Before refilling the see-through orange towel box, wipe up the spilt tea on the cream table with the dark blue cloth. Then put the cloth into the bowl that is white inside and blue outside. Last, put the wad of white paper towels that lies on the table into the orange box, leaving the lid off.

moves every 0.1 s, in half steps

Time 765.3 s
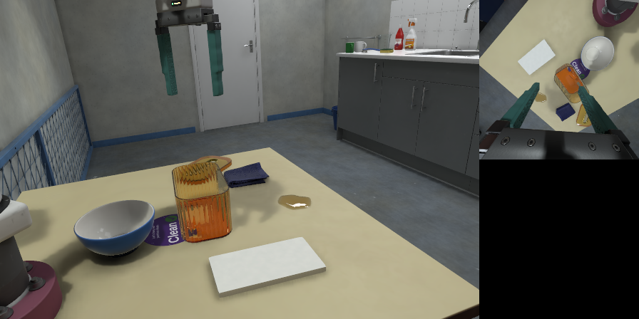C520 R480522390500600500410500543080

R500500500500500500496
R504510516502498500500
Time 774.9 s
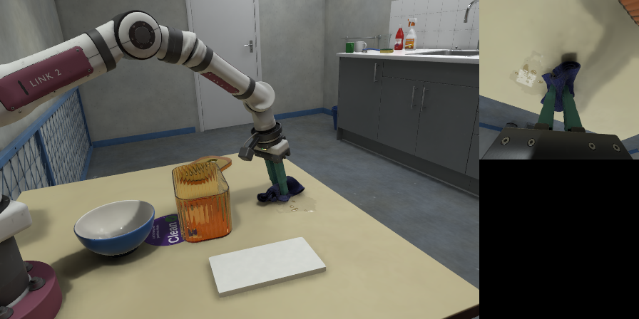C520 R520593437519597517431500572012

R535506493
R539504474
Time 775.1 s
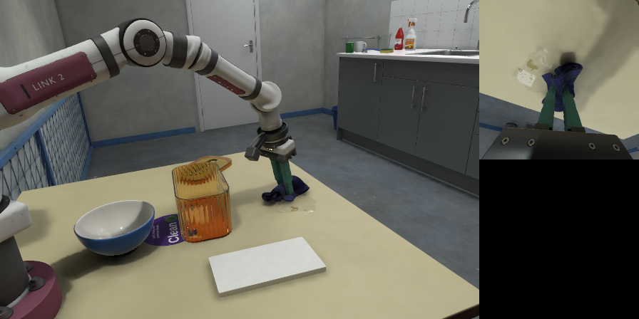C520 R525593437518597518431500572012

R537506466
R536506462
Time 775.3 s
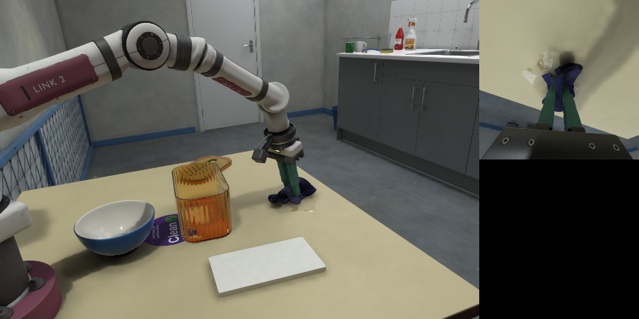C520 R528593433519597518431499572012

R536506462
R536506462
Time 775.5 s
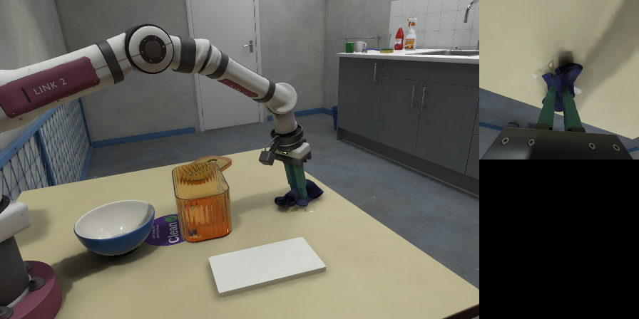C520 R532593430519597518431499572012

R534506463
R520506466
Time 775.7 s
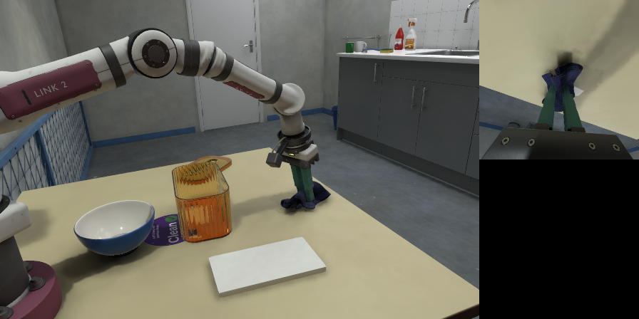C520 R535593426519597518431499572012

R499506471
R481506490
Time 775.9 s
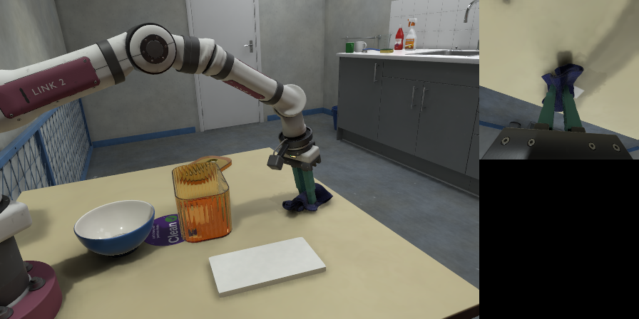C520 R534593424520596519431500572012

R468506512
R460506531
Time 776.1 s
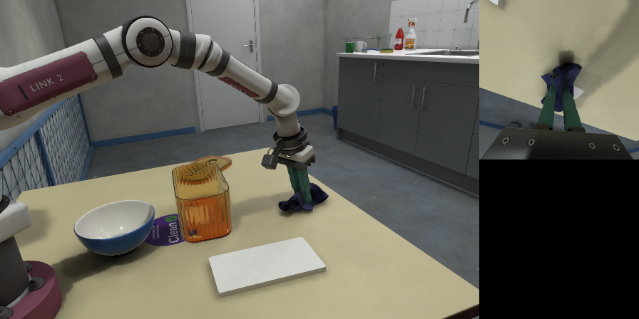C520 R531593426520596518431501572012

R460506537
R460506539
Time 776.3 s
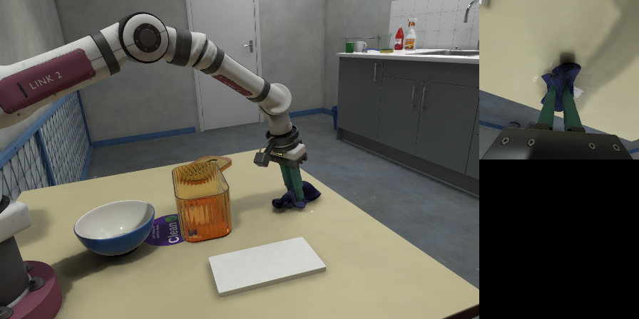C520 R528593428520596518431501572012

R462506536
R462506536
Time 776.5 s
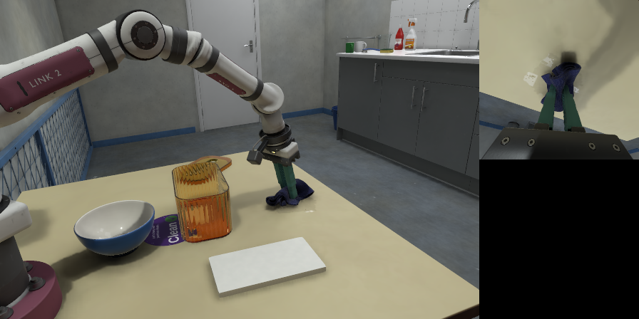C520 R524593433520596518431501572012

R460506539
R460506539
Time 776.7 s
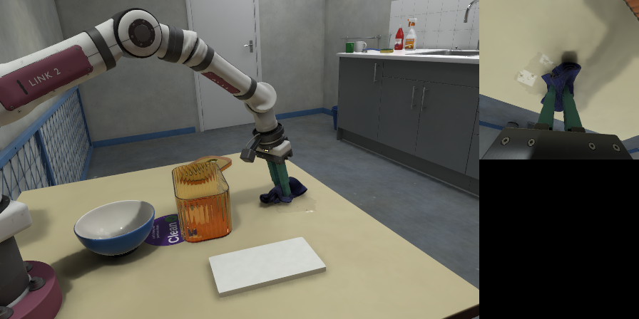C520 R521593437520596518431501572012

R462506538
R464506536
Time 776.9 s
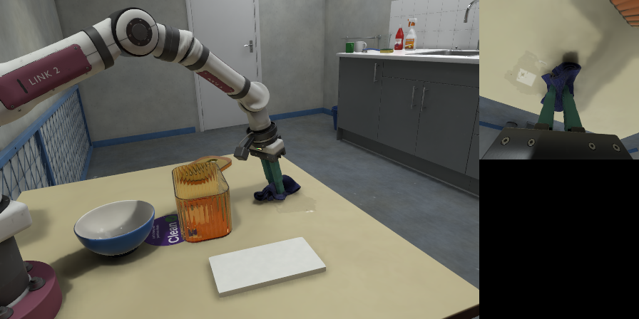C520 R517593440520596518431501572012

R465506533
R473506525
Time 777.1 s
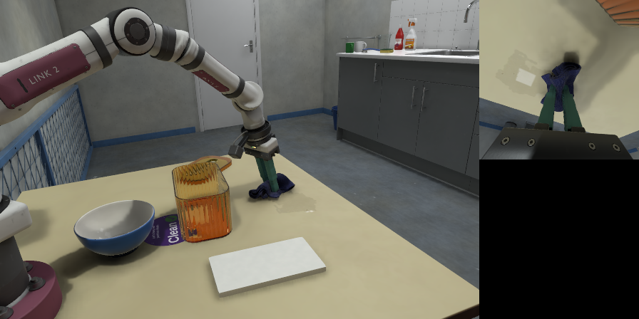C520 R514593443520596518431501572012

R484506512
hold
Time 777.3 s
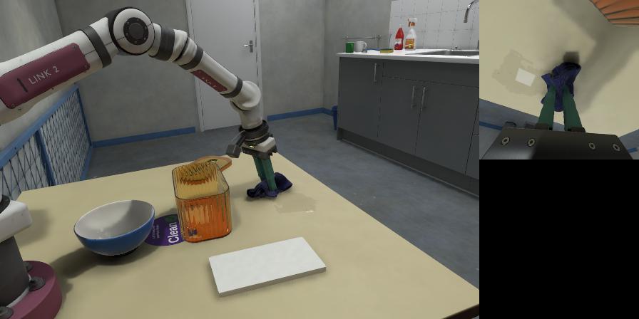C520 R514593444520596518431501572012

hold
R498476500
